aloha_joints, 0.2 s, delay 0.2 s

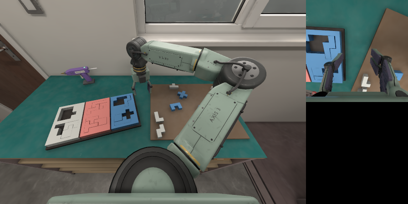R joints 50 109 -84 111 -70 89 43, 673 65 91, 1 0 -100, 32 -95 0, 75. Torso joints 592. Base. Head 0 50. Camera 233 0 517, 64 0 -77, 0 -100 0
[0.873, 1.903, -1.459, 1.935, -1.229, 1.546, 0.749, 0.63, 0.592, 0.000, 0.000, 0.000, 0.001, 0.875]

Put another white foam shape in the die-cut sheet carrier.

[1.095, 1.861, -1.441, 1.871, -1.259, 1.604, 0.405, 0.63, 0.592, 0.000, 0.000, 0.000, 0.003, 0.873]
